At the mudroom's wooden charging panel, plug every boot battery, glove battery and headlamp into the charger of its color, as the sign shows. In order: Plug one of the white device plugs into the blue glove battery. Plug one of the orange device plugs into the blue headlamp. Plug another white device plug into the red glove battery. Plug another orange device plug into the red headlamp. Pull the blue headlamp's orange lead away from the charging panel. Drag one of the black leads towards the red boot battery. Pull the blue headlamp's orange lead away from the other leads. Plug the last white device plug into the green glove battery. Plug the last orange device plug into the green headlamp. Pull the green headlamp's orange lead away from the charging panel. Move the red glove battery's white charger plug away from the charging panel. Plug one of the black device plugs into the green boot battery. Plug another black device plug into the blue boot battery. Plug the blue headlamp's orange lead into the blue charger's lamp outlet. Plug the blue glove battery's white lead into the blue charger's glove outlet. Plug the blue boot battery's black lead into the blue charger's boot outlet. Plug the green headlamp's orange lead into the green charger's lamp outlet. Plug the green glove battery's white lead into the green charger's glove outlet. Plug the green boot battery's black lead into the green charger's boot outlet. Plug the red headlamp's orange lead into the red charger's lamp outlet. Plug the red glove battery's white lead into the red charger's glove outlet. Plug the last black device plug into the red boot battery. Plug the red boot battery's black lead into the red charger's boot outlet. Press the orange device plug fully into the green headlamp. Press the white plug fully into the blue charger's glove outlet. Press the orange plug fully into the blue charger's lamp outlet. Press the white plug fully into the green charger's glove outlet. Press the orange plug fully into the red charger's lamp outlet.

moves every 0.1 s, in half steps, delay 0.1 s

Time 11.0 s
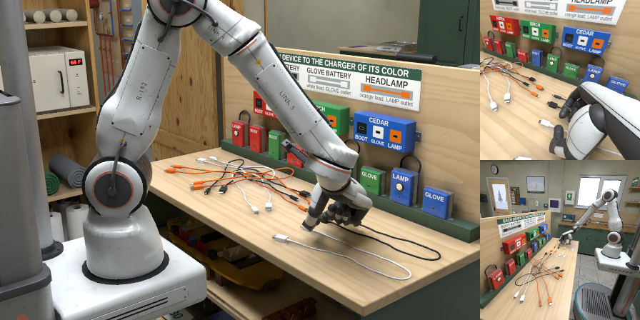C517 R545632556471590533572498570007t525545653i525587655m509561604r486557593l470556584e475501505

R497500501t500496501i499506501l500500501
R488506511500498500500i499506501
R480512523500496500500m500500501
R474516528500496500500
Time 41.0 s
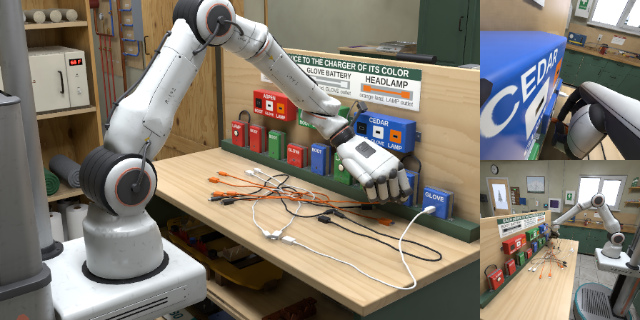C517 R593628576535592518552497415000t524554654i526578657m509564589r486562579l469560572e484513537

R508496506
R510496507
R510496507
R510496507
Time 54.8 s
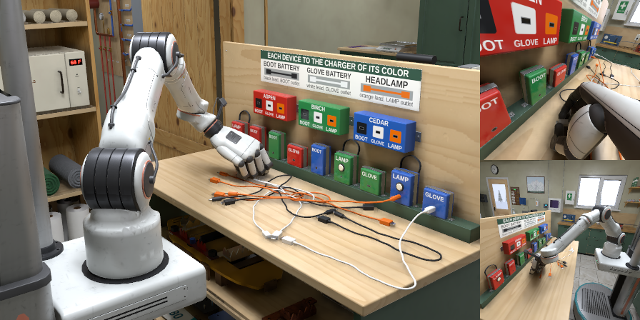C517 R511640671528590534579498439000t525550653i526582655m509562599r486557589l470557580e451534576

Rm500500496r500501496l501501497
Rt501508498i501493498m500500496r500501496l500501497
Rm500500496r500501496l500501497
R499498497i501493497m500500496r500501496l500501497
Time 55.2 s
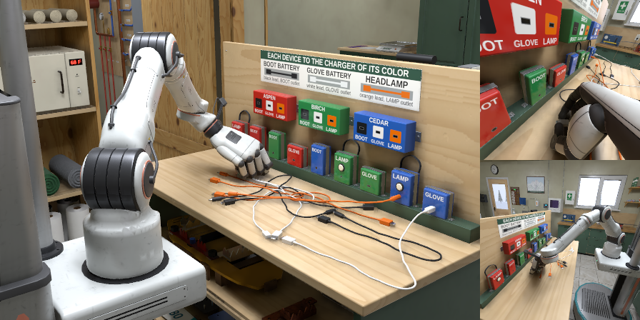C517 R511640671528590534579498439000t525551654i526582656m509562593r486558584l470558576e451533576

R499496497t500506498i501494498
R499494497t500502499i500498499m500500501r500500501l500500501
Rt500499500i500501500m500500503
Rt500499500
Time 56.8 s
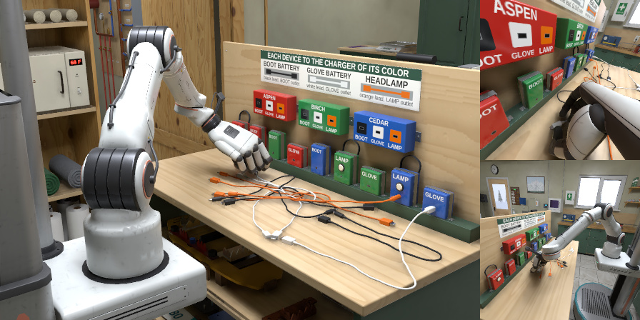C517 R508633667528589535579498439012t525543654i525590656m509562605r486557594l469557581e449527571

Rm500500501l500500502
Rl500499502
R501500498
R499496497l501499501
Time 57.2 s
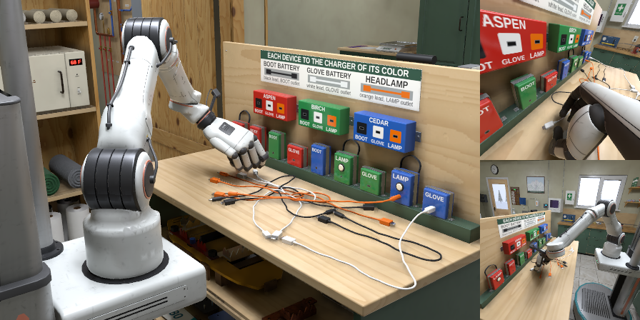C517 R506632665528590534579498439012t525543654i525590656m509561605r486557594l469556584e449525570

hold
hold
hold
R506500502500486500500
R513504509500470500500
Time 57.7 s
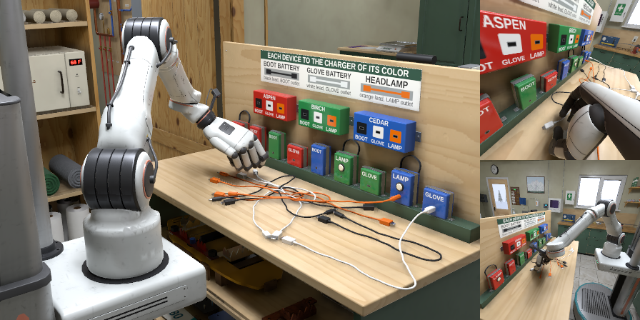C517 R506632665528590535580498440012t525543654i525590656m509561605r486557594l470555584e449524570

R518504510500462500500
R518506510500462500500
R513510509500468500500
R512516508501476498500
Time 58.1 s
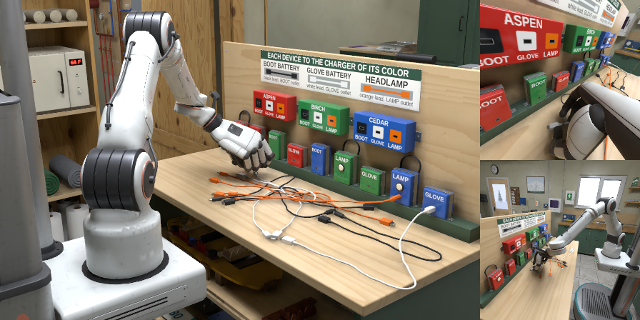C517 R510634669518590540593498463012t525543654i525590656m509561605r486557594l470555584e452521566

R505522503503488499500
R501524498
R501520496500500500500
R501514498
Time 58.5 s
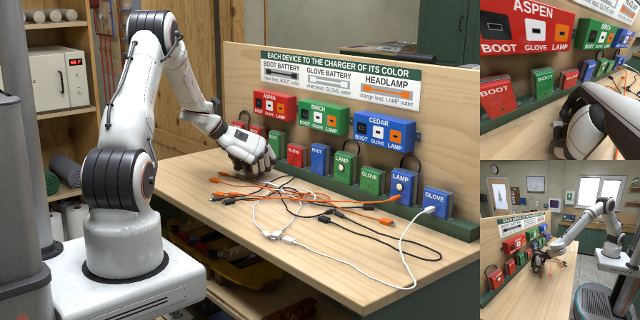C517 R510639670515590542596498471012t525543654i525590656m509561605r486557594l470555584e453522567

R501506498
R499502497
Rt499502501i500498500
Rt499504501i500496501
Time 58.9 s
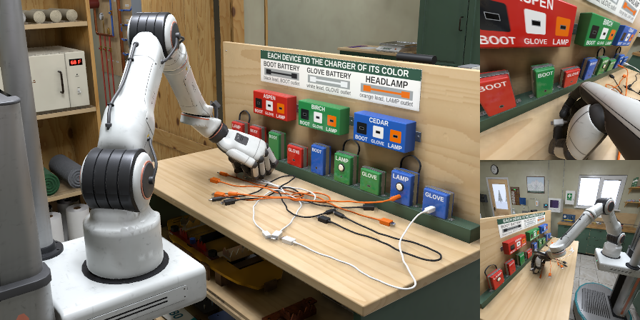C517 R511640670515590542596498471011t525543654i525590656m509561605r486557594l470555584e453522567

hold
Rt500504500i501495500
Ri501494500
Rt500503500
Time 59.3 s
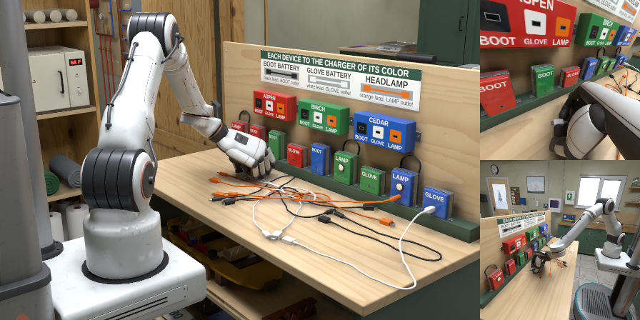C517 R511640670515590542596498471004t525547654i526584657m509561605r486557594l470555584e453522567

Rt499503500i500495500
Rt499500499i500498498m500500499r500500499
Rt500503498i501496497m500500496r500500496l500501497
Rt500506497i501494496m500499495l501501496
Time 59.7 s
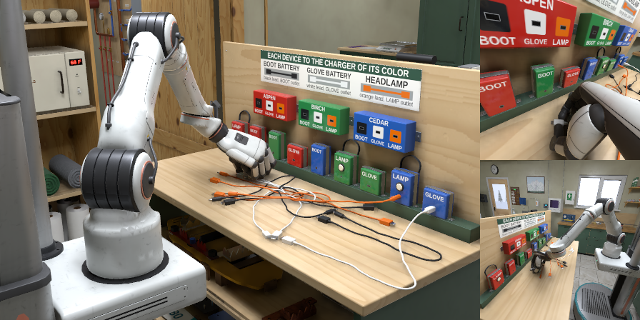C517 R511640670515590542596498471002t525548654i526581656m509561604r486557593l470556583e453522567

Rm500500495r500500496
Rt500507498i501494498m500500495r500500496l501501497
Rm500500495r500500496l501501497
Rm500500496r500501496l500501497
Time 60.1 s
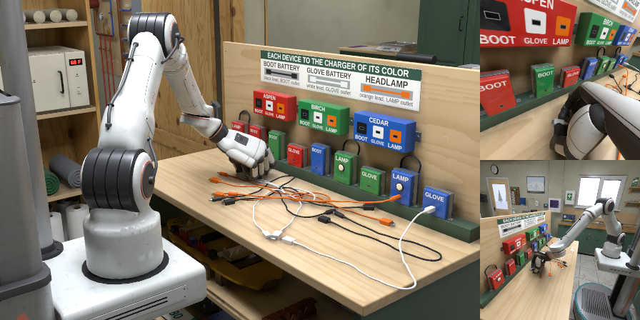C517 R511640670515590542596498471000t525549654i526580656m509561597r486557587l470557579e453522567

Rt500507498i501493498m500500496r500501496l500501497
Rt500506498i501494498
R499500497500510500500t500502499i500498499m500500499r500499500l501500500
R499498497500524500500t500499500i500501500m500500502r500499502l500499502
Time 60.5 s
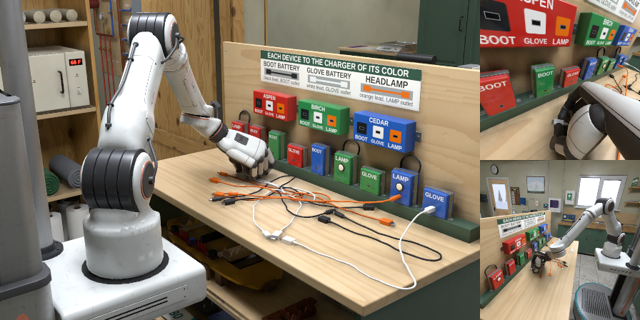C517 R511640670516590541595498468000t525549654i526580656m509561593r486558584l470558576e453523568

R498498499500532500500
R497498501501534498500t500498500i500502500m500500502
R496496499500534500500t500498500i500502500l501500500
R496496499500534500500t501497500i500503499l501500500
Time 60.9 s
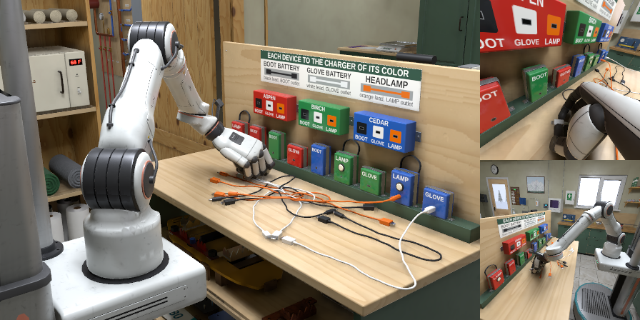C517 R511640670525590537584498446004t525547654i526583657m509561595r486557586l470557578e451529573

R497496501500534500500i500503499
R497498501500532500500t500498500
R495498497500522500500i499500500
R493500493i500499500
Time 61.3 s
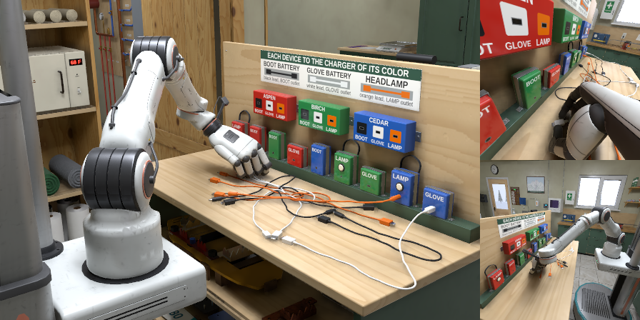C517 R510640669533590530570498429008t526544654i526586656m509561596r486557586l470557577e451537579

R496500492
hold
R499500497t500501500
Rt499503501i499501501m499501510r499500508l500498507
Rt499502501
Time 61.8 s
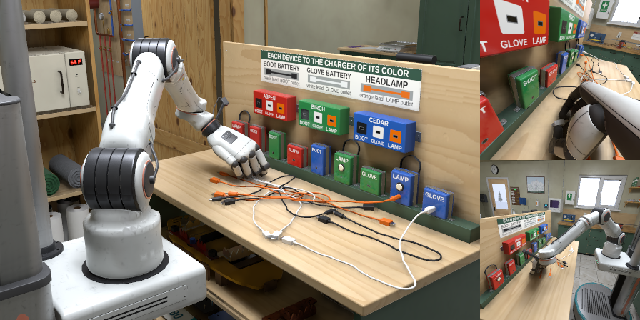C517 R510640669533590530570498429008t526544654i526585656m509561596r486557586l470557578e451537579

Rt499503500i500498499m500501506r500501505
Rt499506498i501493497m500500497r500501497l501501498
Rt500508497i502491496m500500495l501501496
Rt500507497m500500495r500500496
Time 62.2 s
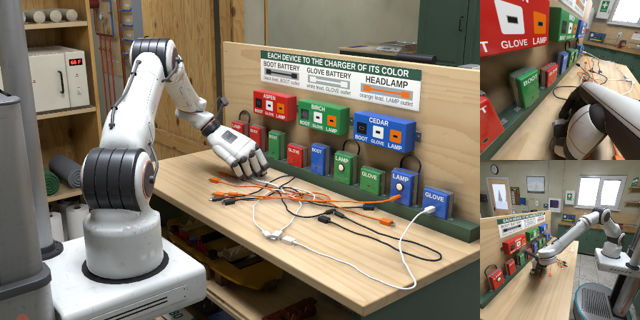C517 R510640669533590530570498429003t525548654i526583655m509562602r486557591l470556582e451537579

Rt500507498i501494498m500500496r500500496l501501496
Rm500500496r500500496
Rt500504499i500496499m500500496r500501496l501501497
Rt500505498i500495498m500500496r500501496l500501497
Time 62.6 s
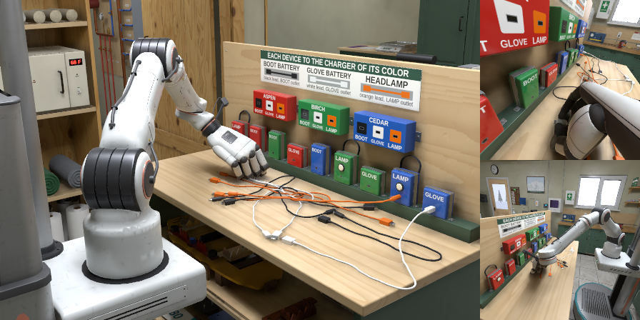C517 R510640669533590530570498429000t525550653i526581655m509562596r486557586l470557578e451537579

Rt501506498i501494498m500500496r500501496l500501497
R499498497m500501496r499501496l500501497
R499494497t500507498i501493498
Rt500503499i500497499m500500501r500501500l500500499
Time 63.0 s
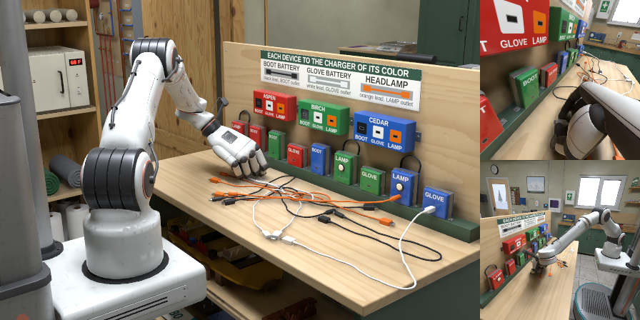C517 R510640669533590530570498429001t525550654i526581656m509562591r486559581l470559574e451537579

Rt500500499i500500499r501499502l500499502
Rt500499499i500501499m500499502
Rt500498499i500502499
Rt501498500i500503500
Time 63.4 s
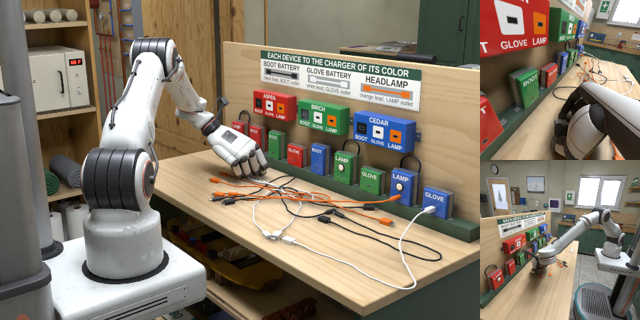C517 R510640669533590530570498429002t525548653i526582655m509562592r487558583l469558575e451537579

Rt501496500i500504500
Rt500495501i499506501m500500506r499500504l501498503
Rm500500509r499499506l501497504
Rt499499501m500500509l501497504
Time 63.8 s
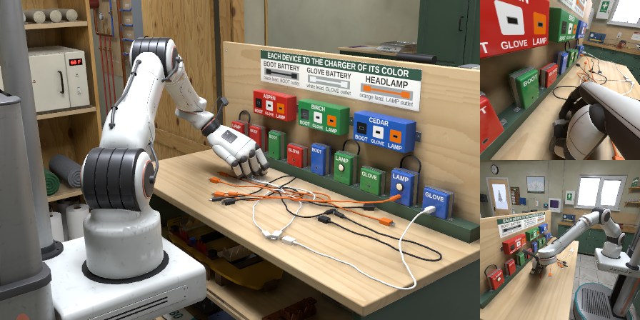C517 R510640669533590530570498429010t525544654i525588656m509561596r486557586l470556577e451537579

R499496497m500500503r500500503l500500502
R499486497m500500503r500500503l501500503
R499474497m500501503r500500503
R500474493500490500500r500500503l501500503
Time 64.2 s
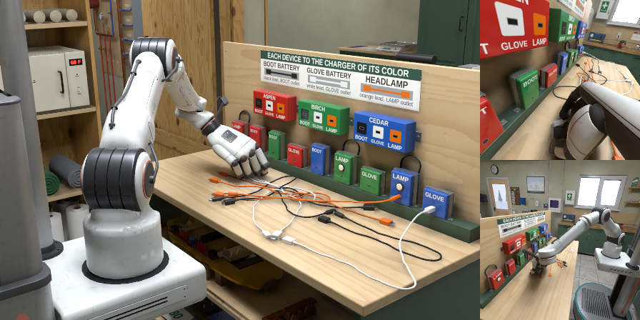C517 R510638669533590530570498429011t524543654i525590656m509561603r486557591l470555582e451536578

R502484487500478500500r500500503
R503490481500470500500m500500501l500501502
R501490481500468500500
R499490480500468500500
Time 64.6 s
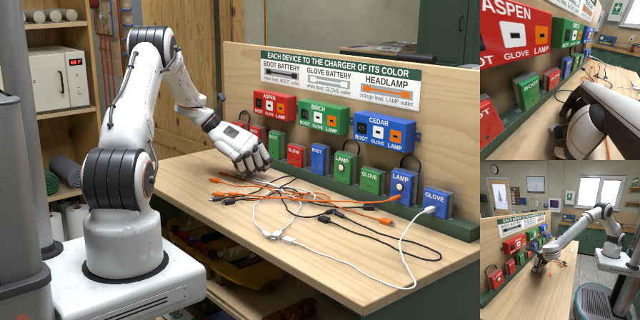C517 R510635667527590535581498442011t524543654i525590656m509562605r486557594l470555584e451526570

R501490481500468500500
R501490481500468500500
R502490482500468500500
R500490483500470500500
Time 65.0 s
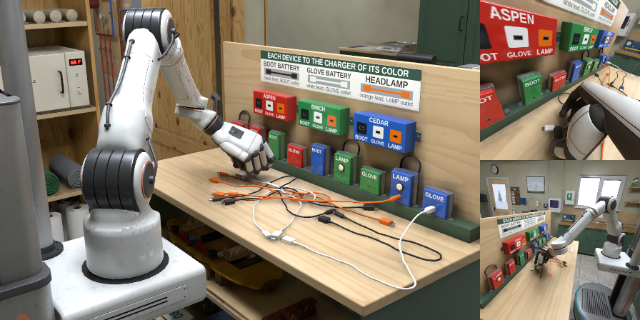C517 R510634664518590540593498463011t524543654i525590656m509562605r486557594l470556585e452517562

R500490483501470498500
R502490482503468499500
R502492482502468501500
R500494486500478500500
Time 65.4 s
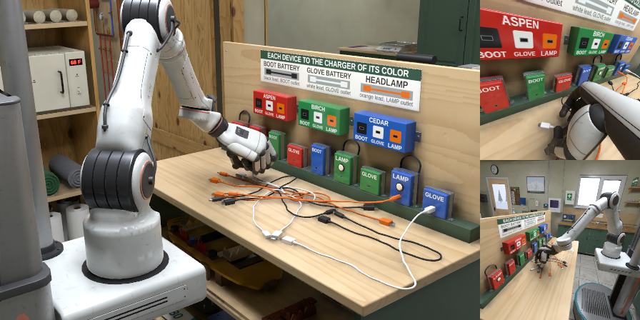C517 R509632661508589544599498487011t524543654i525590656m509562605r486557594l470556585e453511553

hold
hold
R501498498
hold
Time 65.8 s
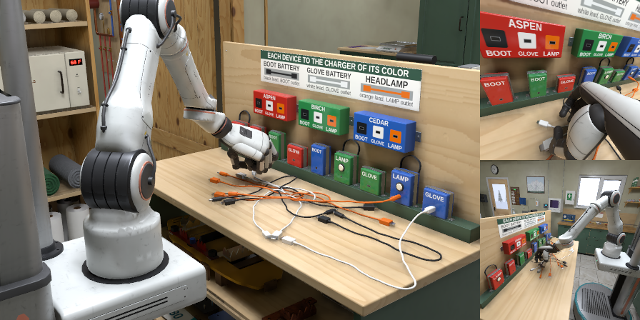C517 R509632660505590544600497494011t524543654i525590656m509562605r486557594l470556585e454510552

hold
R500502517500512500500
R500508536500522500500
R498516542500524500500
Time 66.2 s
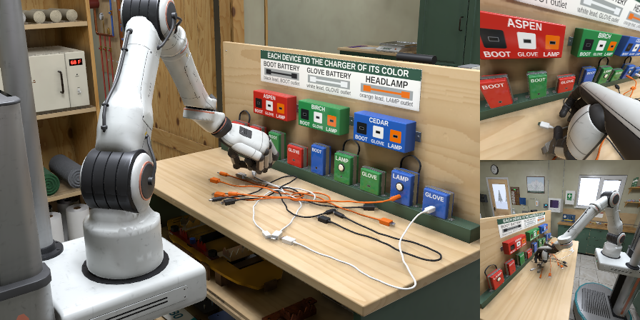C517 R510633664509590544599498485011t524543654i525590656m509562605r486557594l470556585e453513557

R498522535500520500500
R499524519
R499524504
R502520497
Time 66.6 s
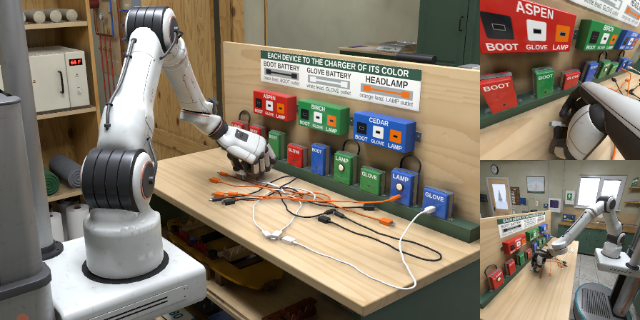C517 R510638669512590542597498477011t524543654i525590656m509562605r486557594l470556585e453520564

R499514497
R499506497
R499504497
hold
Rt500501501i500498500
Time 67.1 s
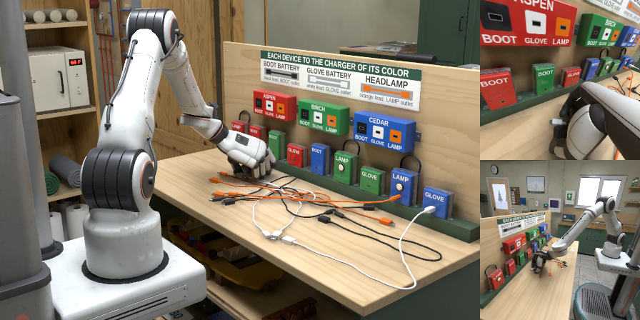C517 R510640669512590543597498477010t525544654i525590656m509562605r486557594l470556585e453520565

Rt500504501i501495500
hold
Ri500495500
Rt499502500i500495500
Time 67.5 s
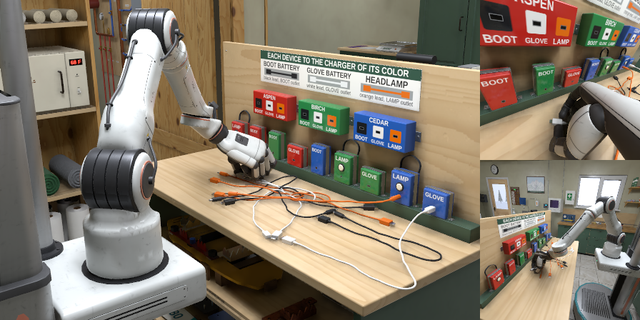C517 R509640669512590543597498477005t525547654i526586656m509562605r486557594l470556585e453520565

Rt499502500i500495500
Rt499503500i501495500
Rt499499500i500499500
Rt499502499i500498498m500500499r500501498l500500499
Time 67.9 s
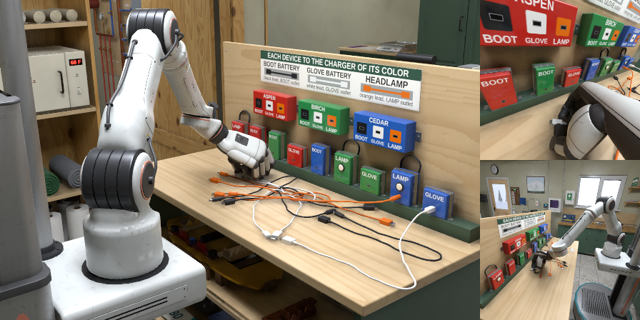C517 R510640669512590543597498477002t525548654i526581657m509562605r486557594l470556585e453520565

Rt500505498i501496497m500500495r500500496l500500496
Rt500507498i501494497r500500496l501500496
Rm500500495r500500496l501501496
Rt500507498i501494498m500500496r500500496l501501496
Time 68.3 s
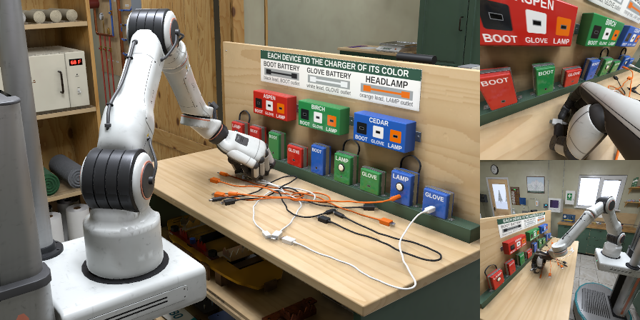C517 R510640669512590543597498477001t526549654i526580656m509562600r486557590l470556581e453520565

Rm500500496r500500496
Ri501493497m500500496r500501496l500501497
R501500496t500509497i502491496m500500496r500501496l500501497
R501490496t501517493i503484492m500501496l500501497
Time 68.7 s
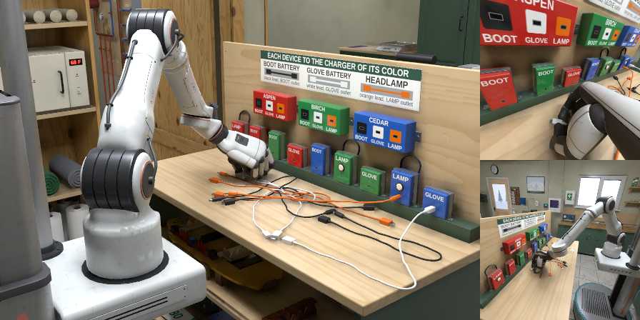C517 R510640669512590543597498477000t526549654i526580656m509562595r486557585l470557577e453520565

R501478496500502500500t501523488i504479487m500501497r499501497l500501498
R501464496500506500500t502521490i504480488m500501497l500501498
R503460492500512500500t501518491i503482490m500501497r499501497l500501498
R509464487500524500500t500514494i502486493m500501496r500501497l500501497
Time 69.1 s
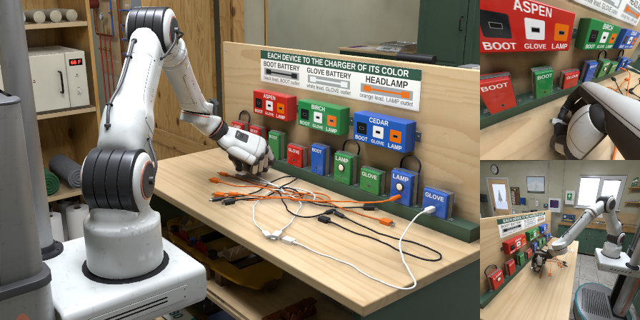C517 R510635668514590542596498474000t526550654i526580657m509563591r486558581l469559574e453518563

R515474478499534502500t500513494r500502498
R517482475499538502500t501516493i501484491m500501499r500502499l500500499
R519488472499538502500t503518491i504482489m500500501r499502500
R519492472500538500500t503520490i504480488l500500501
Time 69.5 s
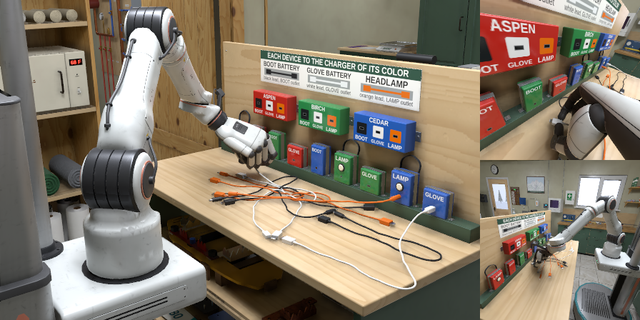C517 R514630664522590538587499451000t525550654i527580657m509564588r486560579l469559571e453520565

R522492471500538500500t503523488i504478486
R522492471499538502500t503524487i505477485
R522494471499538502500
R523496472500536500500l501500500
